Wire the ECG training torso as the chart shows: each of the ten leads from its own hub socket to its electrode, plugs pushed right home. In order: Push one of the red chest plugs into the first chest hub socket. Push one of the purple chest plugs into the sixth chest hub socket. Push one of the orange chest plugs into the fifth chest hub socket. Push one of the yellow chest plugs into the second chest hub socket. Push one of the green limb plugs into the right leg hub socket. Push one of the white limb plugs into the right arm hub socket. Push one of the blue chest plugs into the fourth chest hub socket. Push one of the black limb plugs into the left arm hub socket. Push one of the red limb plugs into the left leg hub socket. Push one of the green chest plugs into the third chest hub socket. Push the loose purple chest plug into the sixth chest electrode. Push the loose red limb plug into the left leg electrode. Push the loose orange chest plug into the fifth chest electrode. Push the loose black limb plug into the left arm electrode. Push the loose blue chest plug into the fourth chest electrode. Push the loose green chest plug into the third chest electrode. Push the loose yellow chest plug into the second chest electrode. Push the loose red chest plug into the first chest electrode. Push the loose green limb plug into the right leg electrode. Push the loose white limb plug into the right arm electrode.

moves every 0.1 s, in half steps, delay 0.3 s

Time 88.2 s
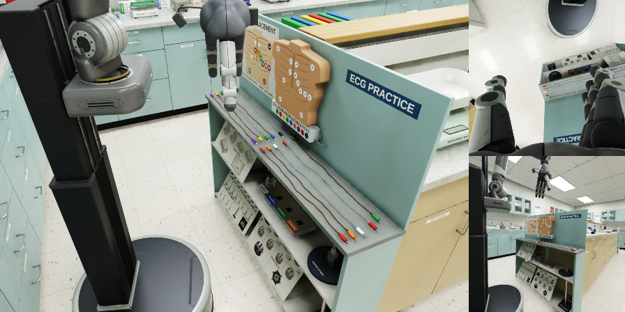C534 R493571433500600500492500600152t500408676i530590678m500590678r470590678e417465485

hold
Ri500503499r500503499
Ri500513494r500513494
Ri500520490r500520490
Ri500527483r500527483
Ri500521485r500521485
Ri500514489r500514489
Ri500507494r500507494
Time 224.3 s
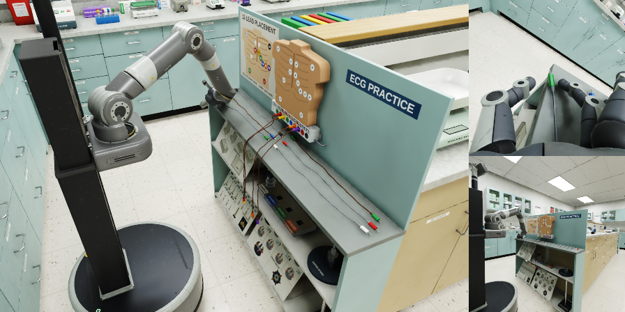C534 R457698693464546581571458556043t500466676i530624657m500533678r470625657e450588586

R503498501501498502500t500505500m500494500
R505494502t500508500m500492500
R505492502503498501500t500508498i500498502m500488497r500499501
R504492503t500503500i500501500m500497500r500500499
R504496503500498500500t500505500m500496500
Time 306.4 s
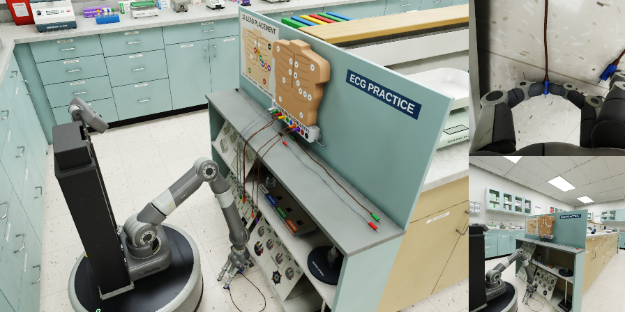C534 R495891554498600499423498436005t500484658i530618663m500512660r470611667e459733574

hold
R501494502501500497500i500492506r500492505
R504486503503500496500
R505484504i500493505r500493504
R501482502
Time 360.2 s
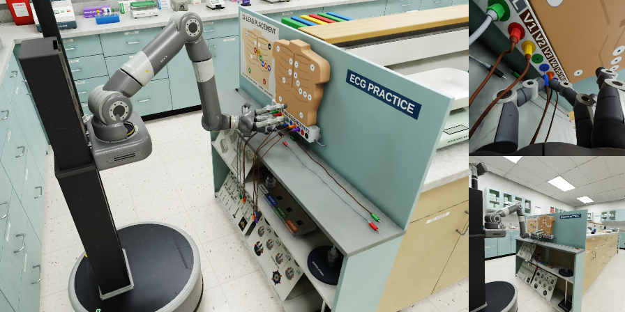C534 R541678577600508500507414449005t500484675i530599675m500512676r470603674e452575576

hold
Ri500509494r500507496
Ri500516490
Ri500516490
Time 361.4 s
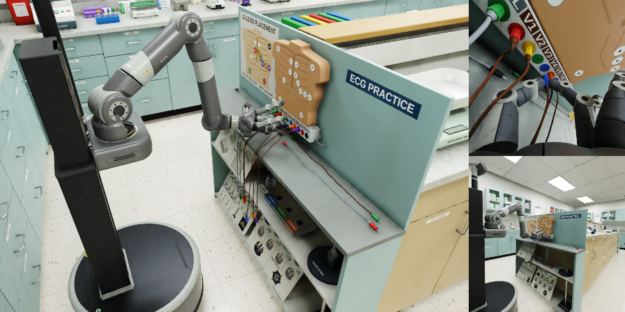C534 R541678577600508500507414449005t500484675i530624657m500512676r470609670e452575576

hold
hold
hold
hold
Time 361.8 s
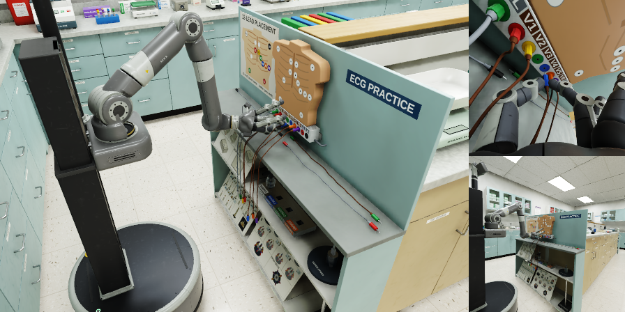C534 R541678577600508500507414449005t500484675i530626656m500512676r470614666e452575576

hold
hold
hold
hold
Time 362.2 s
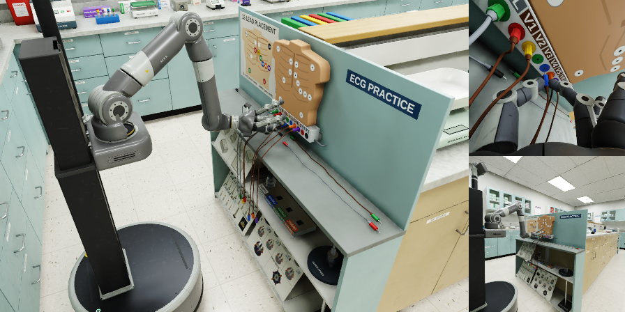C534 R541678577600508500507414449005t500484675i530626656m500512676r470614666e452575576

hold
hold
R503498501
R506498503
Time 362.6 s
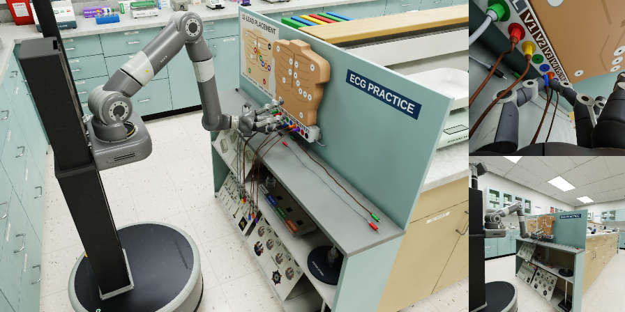C534 R541678577600508500507414449005t500484675i530626656m500512676r470614666e452575576

R506498503498502501500
R506498503
R507498505
R509500504
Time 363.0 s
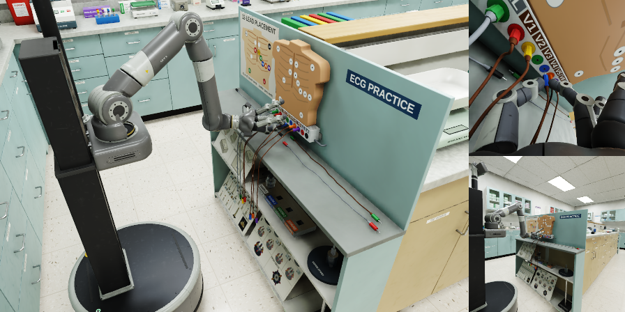C534 R542677577600508500507414449005t500484675i530626656m500512676r470614666e452575576

R512500505
R512500505
R507500505
hold
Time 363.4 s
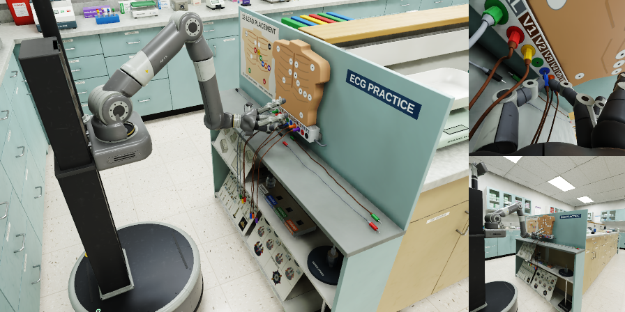C534 R543677578600509499507414449005t500484675i530626656m500512676r470614666e452575576

R504500503
hold
hold
hold
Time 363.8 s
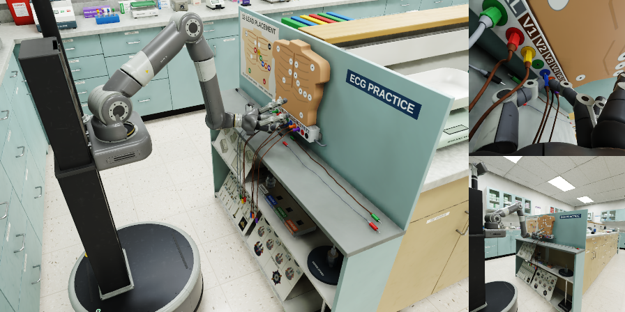C534 R544677578600509499507414449005t500484675i530626656m500512676r470614666e452575576

hold
R506500503
R509500504
R513500507
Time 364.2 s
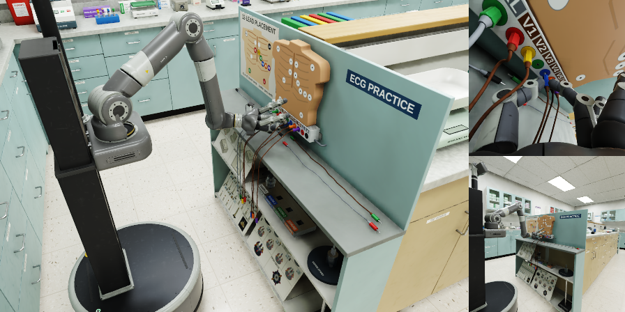C534 R544677578600509499507414449005t500484675i530626656m500512676r470614666e452575576

R513498507
R515498508
R518498509
R519498510
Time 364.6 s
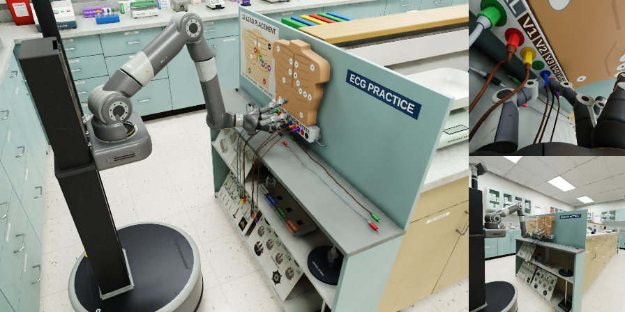C534 R545677579600509499507414449005t500484674i530626656m500512676r470614666e452576576

R515500508
hold
hold
hold
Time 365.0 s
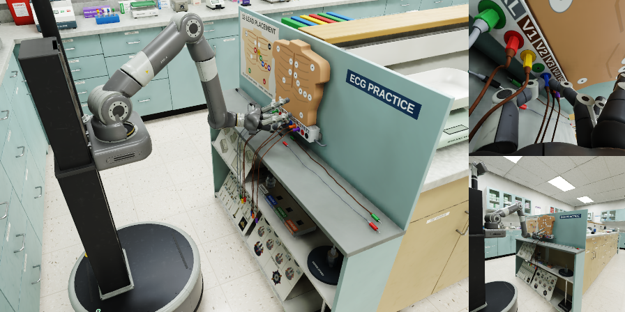C534 R547677579600509499507414450005t500485674i530626656m500513676r470614666e452576576

hold
hold
hold
hold
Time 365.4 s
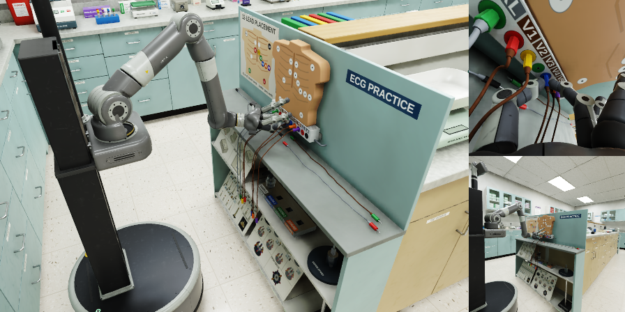C534 R547677579600509499507414450005t500485674i530626656m500513676r470614666e452576576

R509500504t500491502i500499501m500499500r500509492
Rt500489502m500511503
R506500503t500489502m500513503r500509492
R497500499t500491502i500499501m500513502
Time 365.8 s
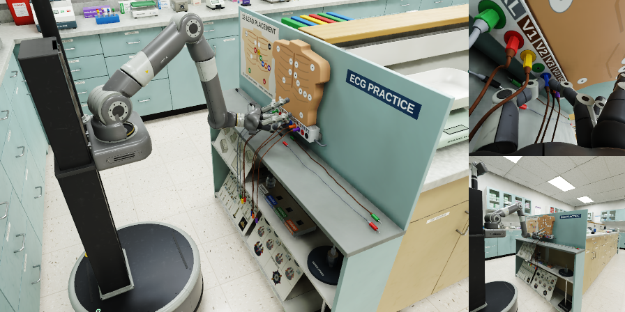C534 R547677579600509499507414450006t500484674i530626656m500513676r470615665e452576576

R478496498t500491502m500503500
R458490497503500501500m500497500r500503497
R438466490508500503500t500497501r500503497
R427446486514502506500t500499501m500497500r500503497
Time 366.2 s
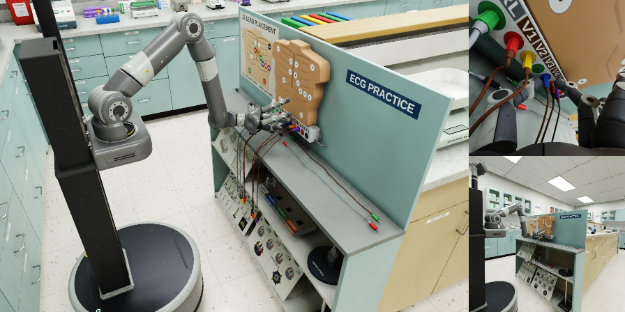C534 R545677579600509499507414449028t500474676i530625657m500525679r470620661e452575576

R421440505521502509500t500501500r500506494
R422446532521502514500t500503500r500507494
R431466563517502516500t500504499
R441486585513500516500t500504499r500505496
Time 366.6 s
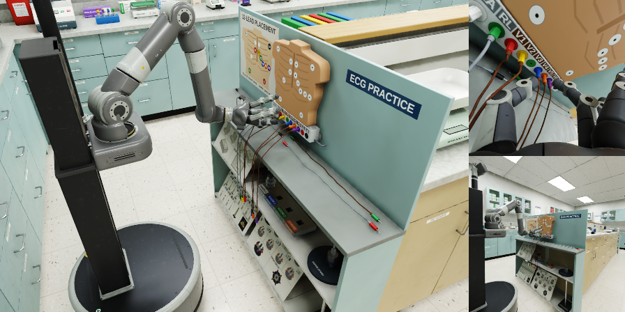C534 R530667579599513500511420441027t500471677i530625657m500521679r470618663e442561572

R446496596511500517500t500503499r500502498
R447498598511502517500r500501499e466484504
R447500598508502516500e473490505
R449500597508500516500t500501500
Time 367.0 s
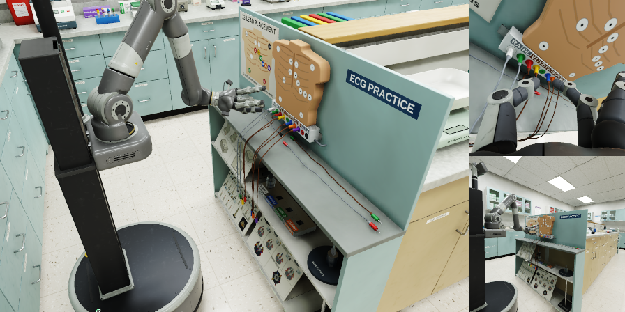C534 R516663596597525502520429432023t500475676i530625657m500521679r470624658e429552570

R449500597511500517500
R448500595511500517500
R452502598510500515500
R456506597510502515500
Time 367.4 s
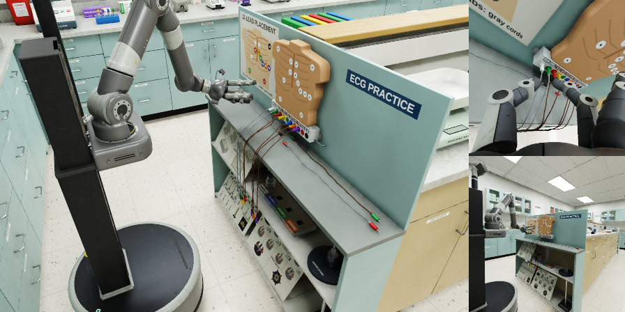C534 R503663620592538504528439426022t500476676i530625657m500521679r470624657e424550572

R463512601513504516500
R471516603515504515500
R478520604515506515500e513538538
R481522605515508515500e517544541
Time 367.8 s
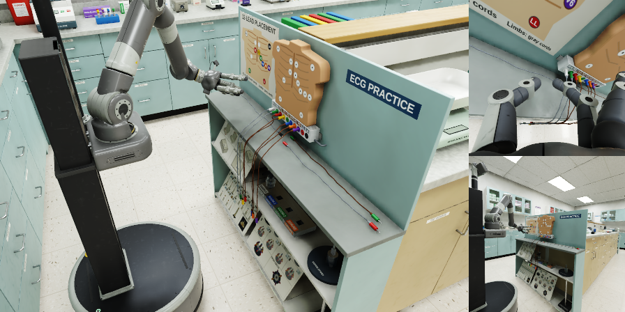C534 R494665639588547505532448421021t500476676i530625657m500521679r470625657e421553578

R482524604517508516500
R482526604519508515500
R484526603518508513500
R482526604516506514500
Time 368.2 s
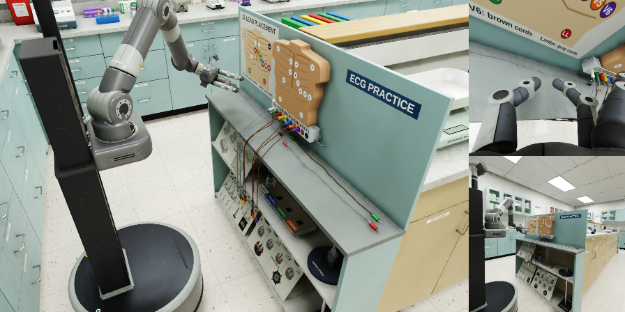C534 R489670663583556505532461414021t500476676i530625657m500521679r470625657e423563588

R484524603516506514500
R486524602518508513500
R485524600518508513500
R486522593517506511500
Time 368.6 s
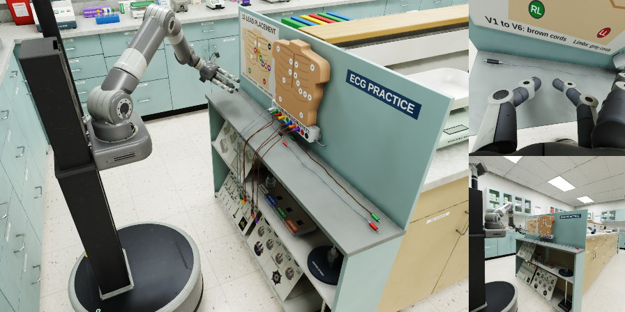C534 R485676686576564507529475407021t500476676i530625657m500521679r470625657e424578599

R490518575514504509500
R494512553510502506500
R497506529
hold
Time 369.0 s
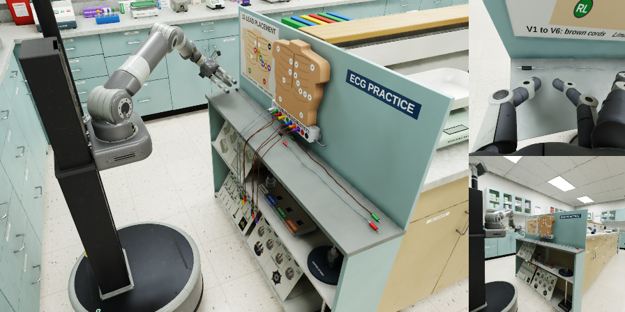C534 R482681706571570509524488404021t500476676i530625657m500521679r470625657e423597608

hold
R502498499502500499500
hold
hold
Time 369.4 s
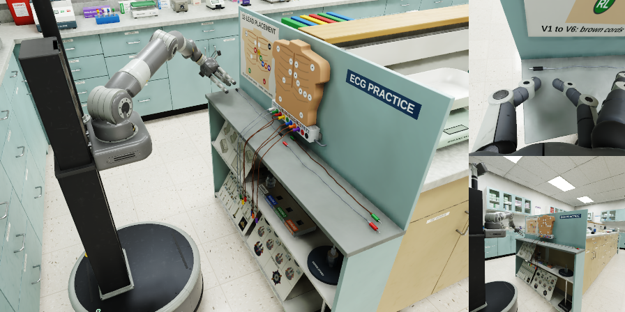C534 R481682710570571511524491403021t500477676i530625657m500521679r470625657e422601610

R519506501
R539514502
R561524504
R572528507
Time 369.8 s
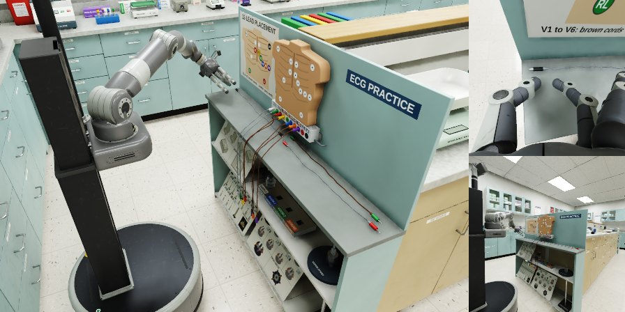C534 R483682710570570511524491403021t500477676i530625657m500521679r470625657e422602610

R565530509
R550530505
R527530504
R507528501
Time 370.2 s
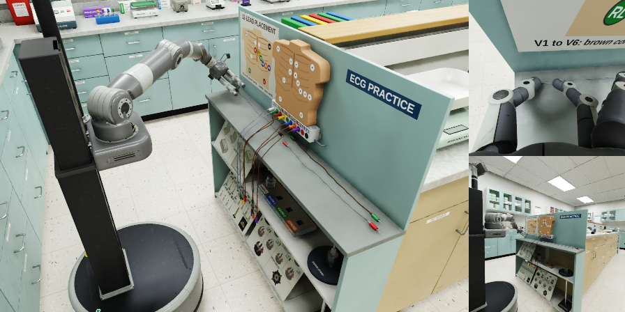C534 R497688711570571510524491403021t500477676i530625657m500521679r470625657e426616611

R487516493501496497500
R477502483
R465498473500494500500
R455502467499492503500
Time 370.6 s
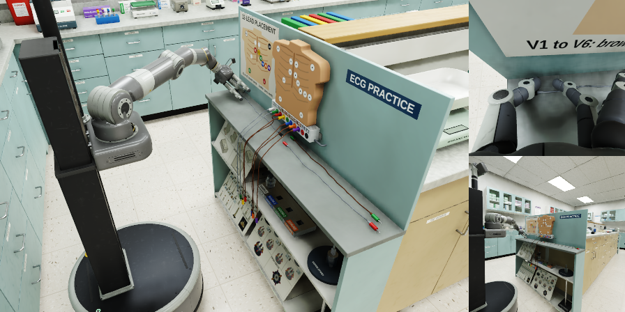C534 R499694711570570512525491404021t500477676i530625657m500521679r470625657e427619611

R451500463499492503500
R448500457498490501500
R445502456498490501500
R443500456498490501500
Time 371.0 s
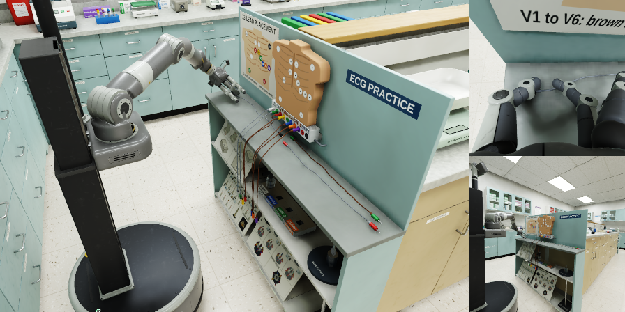C534 R490694704569570516530492405021t500477676i530625657m500521679r470625657e428600607

R443500456498492501500
R444500457498492501500
R447500460498492501500
R454500463498492501500
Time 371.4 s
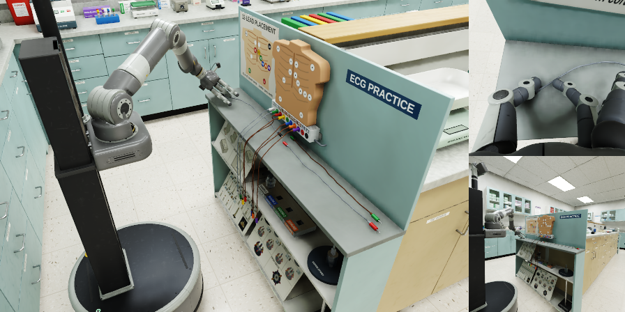C534 R478694695568570521538491408021t500477676i530625657m500521679r470625657e425585602

R466492475500494500500
R485472488500496500500
R497460495501492497500
R503464492504482491500
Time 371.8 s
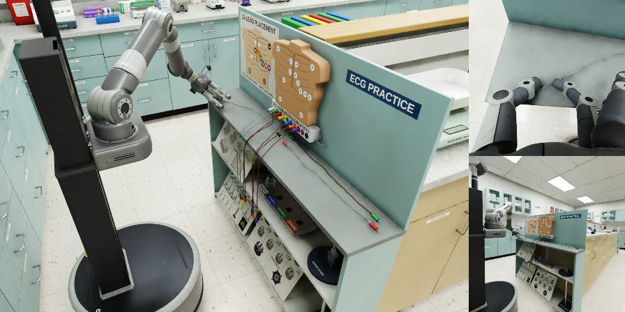C534 R468693687567570526544491410021t500477676i530625657m500521679r470625657e421576599

R502474490506472486500
R500480491507468483500
R500484491507468483500
R501486488507468483500
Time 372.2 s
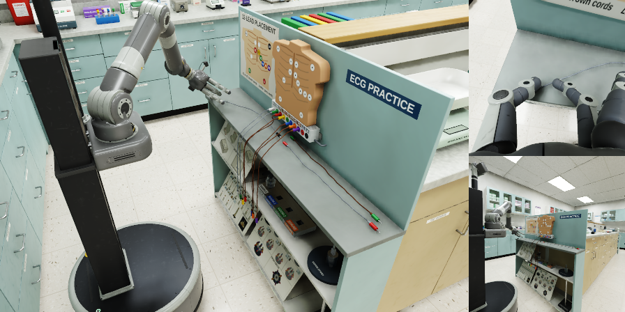C534 R467686686567565537555491417021t500477676i530625657m500521679r470625657e420568594

R501484488508468485500
R501486488508468485500
R502488490508466485500e542496473
R502494490507464487500
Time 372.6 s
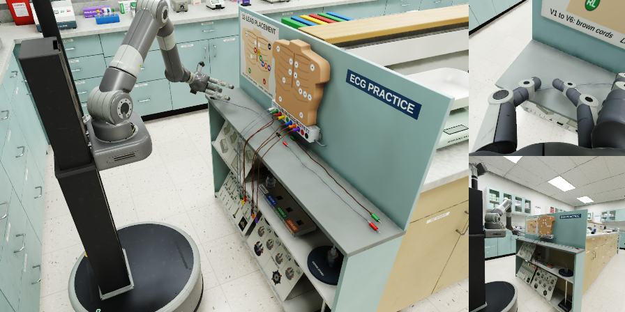C534 R467682684563554556572486432021t500477676i530625657m500521679r470625657e421563589

R503496489508464489500
R502498490508464489500
R503500492506464490500
R504500491506464490500
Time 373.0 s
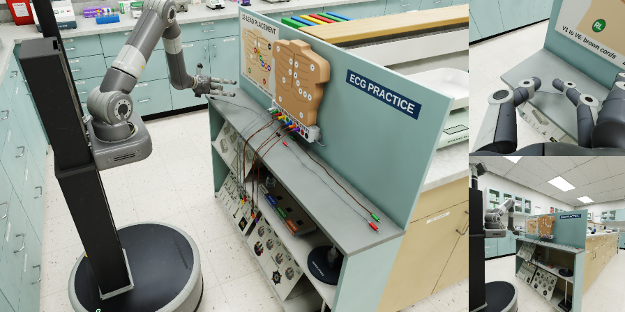C534 R467680682551545573586481452021t500477676i530625657m500521679r470625657e431563583

R504500491506464490500
R504500491506462490500
R504500491506462490500
R506500490506464490500e544520472
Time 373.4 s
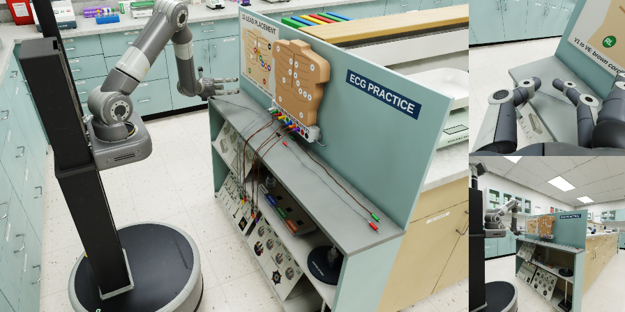C534 R467680680533538586594475475021t500477676i530625657m500521679r470625657e442565576

R505502493506464490500e540520477
R505504493504462491500e538522478
R508506494502462490500e531522481
R504510495499464489500e524522490
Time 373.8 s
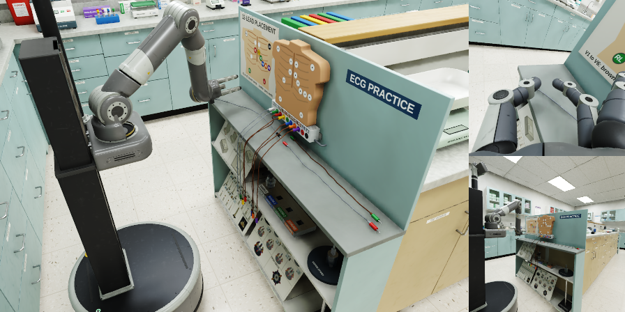C534 R467680679508533594594467504021t500477676i530625657m500521679r470625657e451569570

R504514498495464491500e517520498
R504518500493464490500
R503522501490466489500
R503522501488468490500
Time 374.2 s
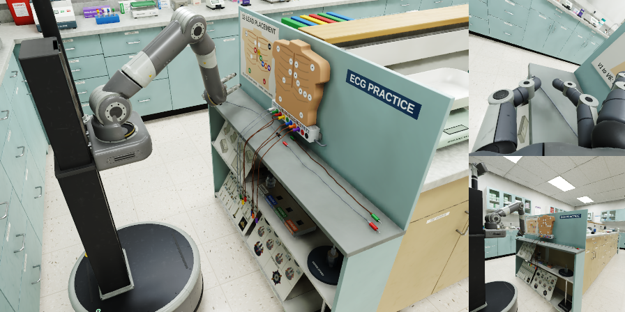C534 R467682678487534593588461527021t500477676i530625657m500521679r470625657e456573568

R500518500489472492500
R500514500492478493500
R500508500495486494500
hold
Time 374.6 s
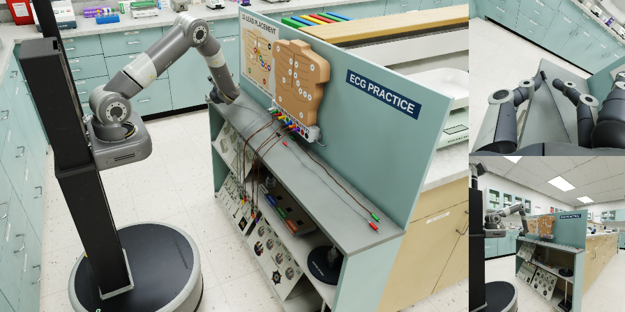C534 R467687677466543584575458552021t500477676i530625657m500521679r470625657e457577571

R500500500500498500500
R500500500
hold
hold
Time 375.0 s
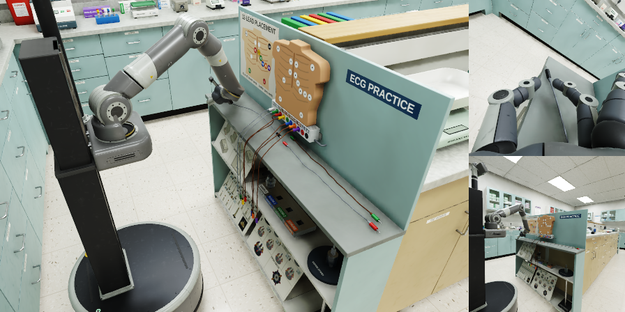C534 R467688677463545581571458556021t500477676i530625657m500521679r470625657e457578573

R495506512t500497500m500503500
R489514526t500491500m500509500
R481520542t500491500
R480524549
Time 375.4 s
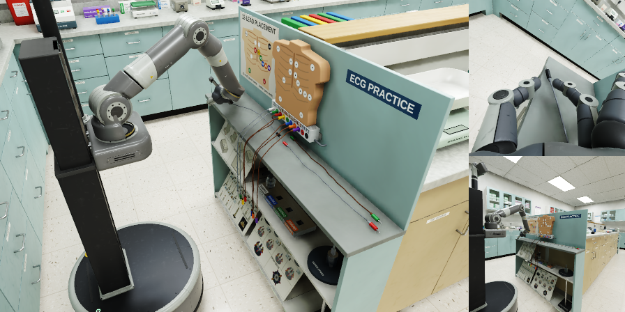C534 R466689678463545581571458556022t500476676i530625657m500522679r470625657e457579573

R483528541
R490528528
R496526514
R498524501
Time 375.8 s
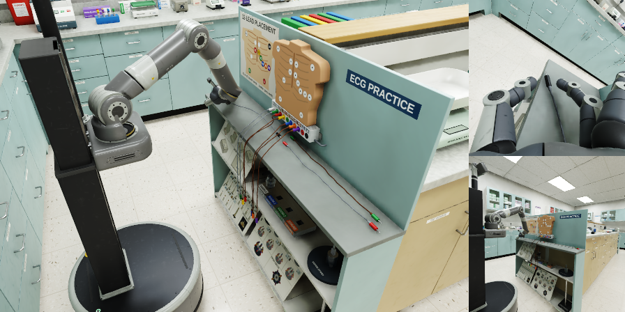C534 R462694688463545581571458556039t500468676i530625657m500530679r470625657e456585579

R494514489
R490504481
R486498478
R487498480
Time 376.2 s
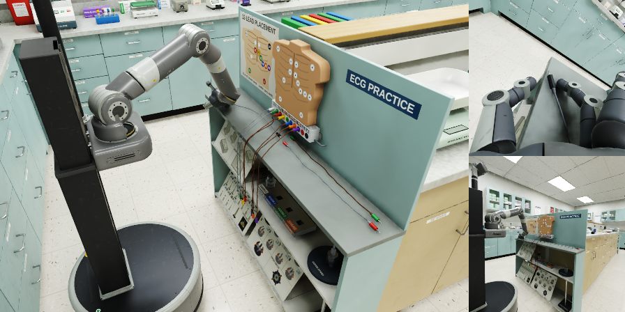C534 R461699688463545581571458556039t500467676i530625657m500530679r470625657e457589581

R492500489
hold
R504498503
R508494507m500500499
